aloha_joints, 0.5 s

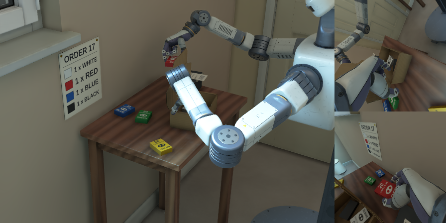R joints 71 18 -46 75 78 -72 32, 644 28 183, -27 55 -79, 90 43 0, 31, tips 15 14 124, 15 75 125, 6 45 63, -10 41 57, -22 41 52. L joints 44 71 -33 116 108 -71 -77, 471 261 108, 44 -9 -89, 25 97 3, 40, tips 15 -9 124, 15 -85 126, 6 -43 74, -10 -40 66, -21 -39 59. Torso joints 555. Base. Camera -253 1604 927, 44 -76 -48, -86 -51 2
[0.774, 1.242, -0.583, 2.024, 1.883, -1.244, -1.348, 0.41, 0.015, -0.009, 0.124, 0.015, -0.085, 0.126, 0.006, -0.043, 0.074, -0.010, -0.040, 0.066, -0.021, -0.039, 0.059, 1.243, 0.309, -0.811, 1.313, 1.354, -1.248, 0.551, 0.32, 0.015, 0.014, 0.124, 0.015, 0.075, 0.125, 0.006, 0.045, 0.063, -0.010, 0.041, 0.057, -0.022, 0.041, 0.052, 0.555, 0.000, 0.000, 0.000]

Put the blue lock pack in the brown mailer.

[0.817, 1.179, -0.614, 1.623, 1.941, -1.383, -1.674, 0.42, 0.016, -0.009, 0.124, 0.015, -0.085, 0.126, 0.006, -0.043, 0.074, -0.010, -0.040, 0.066, -0.021, -0.039, 0.058, 1.198, 0.508, -0.751, 1.752, 1.361, -1.362, 0.840, 0.16, 0.016, 0.030, 0.122, 0.017, 0.061, 0.123, 0.006, 0.044, 0.064, -0.010, 0.043, 0.056, -0.022, 0.042, 0.051, 0.556, 0.000, 0.000, 0.000]
